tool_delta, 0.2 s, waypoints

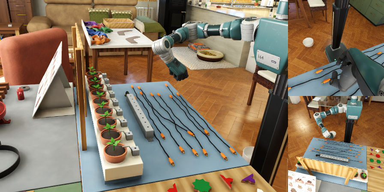R 208 476 1278, 5 88 48, 89 18 -42, 10, tips 18 30 106, 17 65 108, 6 44 74, -10 40 66, -21 39 60. Base. Camera 1414, 2 42 91, 100 -5 0

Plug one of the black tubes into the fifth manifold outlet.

R525504543509500466500t500500500i500501500m500500501r501500500l500500500 B500500500
